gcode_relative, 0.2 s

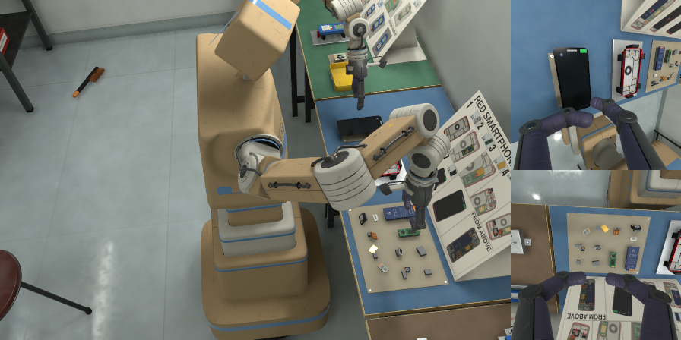R 379 -368 196, -1 1 -100, 1 100 1, 25, tips 0 -21 130, 0 20 131. L 372 108 119, 0 -47 -88, 0 -88 47, 0, tips 0 0 146, 0 -11 109. Base. Camera 34 -1010 1201, -1 64 -77, 99 -9 -9

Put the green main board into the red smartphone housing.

T1 G91 G1 X-0.4 Y0.0 Z0.2 A0.0 B0.0 C0.0 S24.5
T2 G91 G1 X-0.3 Y0.1 Z0.2
M100 (base) 9.2 -3.1 0.0
